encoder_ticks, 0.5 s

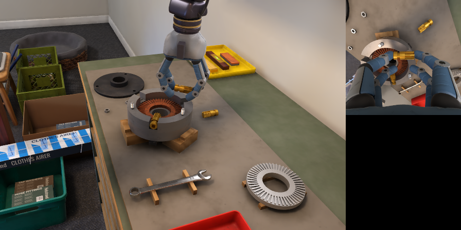R joints -20 30 86 0 65 55, 877 210 123, -1 0 -100, 82 -58 -1, 40, tips 19 -27 147, 18 29 147, -18 22 146, -18 -22 145. Torso joints 293. Base. Camera 617 -377 483, 31 77 -56, 94 -35 4
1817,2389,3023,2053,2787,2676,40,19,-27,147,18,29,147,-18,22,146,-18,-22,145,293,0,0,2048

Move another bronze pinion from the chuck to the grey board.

1895,2551,2771,2048,2872,2279,25,19,-22,146,18,23,146,-18,22,146,-18,-22,145,293,0,0,2048
